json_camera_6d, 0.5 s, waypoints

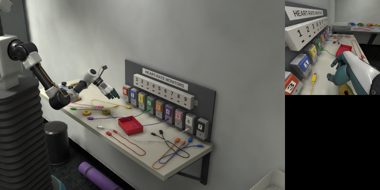R -173 9 2066, 52 62 59, 55 29 -78, 13, tips 15 27 124, 15 67 126, 6 44 74, -10 40 66, -21 39 60. Base. Camera 1829, 1 -91 -41
{"arm": {"position": [-0.173, 0.009, 2.066], "rotation": [0.658, -0.729, 0.187, 0.548, 0.295, -0.783], "gripper": 0.013, "thumb": [0.015, 0.027, 0.124], "index": [0.015, 0.067, 0.126], "middle": [0.006, 0.044, 0.074], "ring": [-0.010, 0.040, 0.066], "little": [-0.021, 0.039, 0.060]}, "base": [0.000, 0.000, 0.000]}

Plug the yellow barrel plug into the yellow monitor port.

{"arm": {"position": [-0.176, 0.043, 2.076], "rotation": [0.706, -0.678, 0.203, 0.536, 0.324, -0.780], "gripper": 0.013, "thumb": [0.015, 0.027, 0.124], "index": [0.015, 0.067, 0.126], "middle": [0.006, 0.044, 0.075], "ring": [-0.010, 0.040, 0.067], "little": [-0.021, 0.039, 0.059]}, "base": [0.000, 0.000, 0.000]}
